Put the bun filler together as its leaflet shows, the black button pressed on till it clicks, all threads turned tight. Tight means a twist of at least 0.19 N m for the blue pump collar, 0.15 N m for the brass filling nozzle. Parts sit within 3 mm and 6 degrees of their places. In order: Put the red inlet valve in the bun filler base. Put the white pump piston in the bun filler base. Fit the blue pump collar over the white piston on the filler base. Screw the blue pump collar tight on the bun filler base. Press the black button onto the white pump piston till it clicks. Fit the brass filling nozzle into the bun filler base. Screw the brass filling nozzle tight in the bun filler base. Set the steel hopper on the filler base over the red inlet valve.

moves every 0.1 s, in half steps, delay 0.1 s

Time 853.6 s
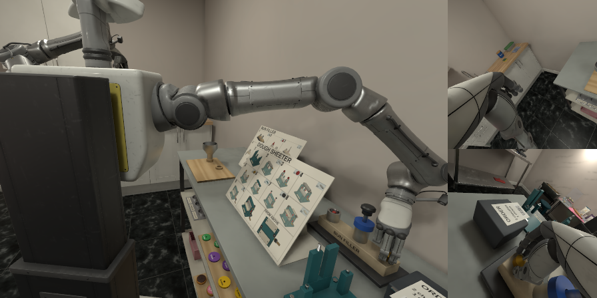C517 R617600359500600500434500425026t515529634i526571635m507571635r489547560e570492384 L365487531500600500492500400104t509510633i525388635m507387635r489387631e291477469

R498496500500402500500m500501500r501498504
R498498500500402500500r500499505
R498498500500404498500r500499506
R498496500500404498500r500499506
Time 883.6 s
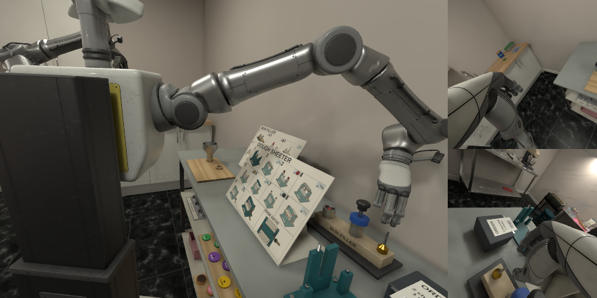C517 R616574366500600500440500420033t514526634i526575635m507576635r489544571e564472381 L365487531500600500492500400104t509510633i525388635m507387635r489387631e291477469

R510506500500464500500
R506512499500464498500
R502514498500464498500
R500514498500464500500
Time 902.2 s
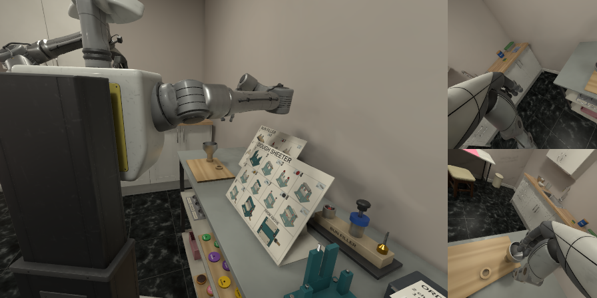C517 R504538542500600499415501553034t514526634i526576635m507575635r489543571e554504451 L365487531500600500492500400104t509510633i525388635m507387635r489387631e291477469

R424522579502502500500
R427538576
R435558567
R444574557
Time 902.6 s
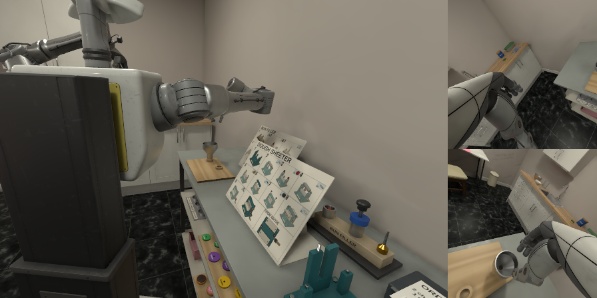C517 R490544559500600499416500554034t514526634i526576635m507575635r489543571e540506467 L365487531500600500492500400104t509510633i525388635m507387635r489387631e291477469

R458588540
R471596526
R485590513
R491574504
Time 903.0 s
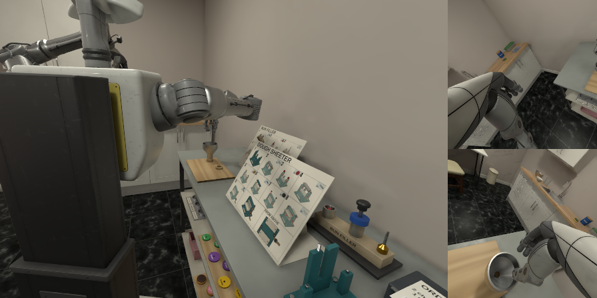C517 R482563567500600499416500554034t514526634i526576635m507575635r489543571e529515475 L365487531500600500492500400104t509510633i525388635m507387635r489387631e291477469

R496548499
R498528498
R498512498
hold
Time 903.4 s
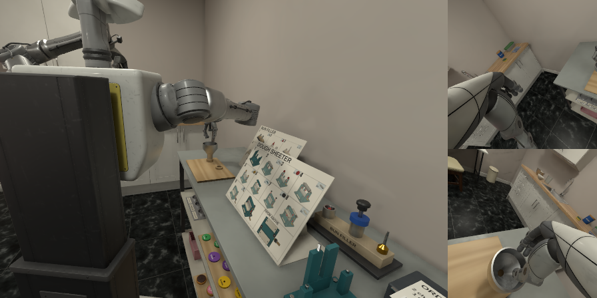C517 R481572568500600499416500554034t514526634i526576635m507575635r489543571e527522475 L365487531500600500492500400104t509510633i525388635m507387635r489387631e291477468

hold
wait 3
R503498497
hold
hold
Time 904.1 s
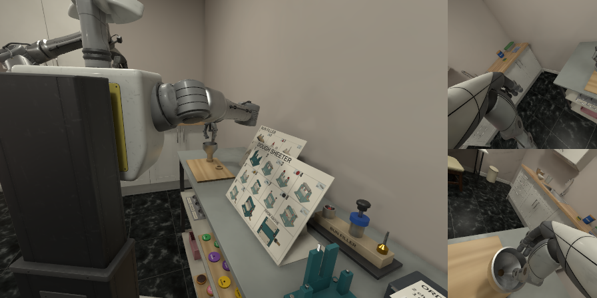C517 R482573568500600500416500554034t514526634i526576635m507575635r489543571e527522475 L365487531500600500492500400104t509510633i525388635m507387635r489387631e291477468

hold
Rt500498500i500504500m500501500
Rt497484502i501521499m500512500r500501506
Rt494462498i501544492m500536496r498512531
Rt493448488i499556480m500555485r496552549
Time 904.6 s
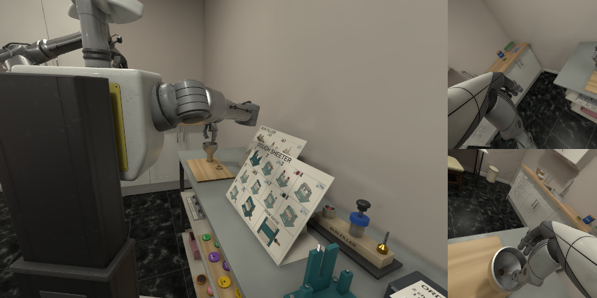C517 R482573568500600500416500554052t513517636i526588635m507582635r489543575e527522475 L365487531500600500492500400104t509510633i525388635m507387635r489387631e291477469

Rt494454481m500548481r498588534
Rt497470481i498521486m499533480r499580510
Ri500510492r503546491
Rr503517492
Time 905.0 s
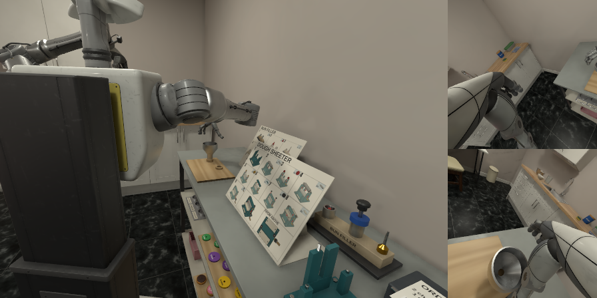C517 R482573568500600500416500554104t506464617i525638615m507639615r486629617e527522475 L365487531500600500492500400104t509510633i525388635m507387635r489387631e291477469

Rm500502499r502511493
R501506496t500504503i500496504m500497504r500500502
R501516496502500498500t501507507i500492508m500493508r500493507
R499526496t501510509i500489510m500490509r500489510
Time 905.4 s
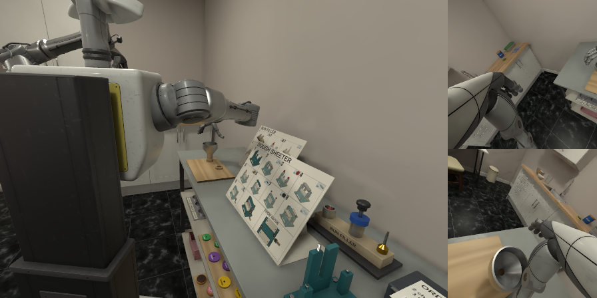C517 R482574568500600500416500554104t506463616i525640614m506641614r489639612e527522475 L365487531500600500492500400104t509510633i525388635m507387635r489387631e291477469

R498532498t501511509i500488510m500489510r500489509
R499534496t501510505i500488509m500489509r500490508
R501534496t501511504i500489508m500489508r500489508
R500526498i500495504m500494504r500496503
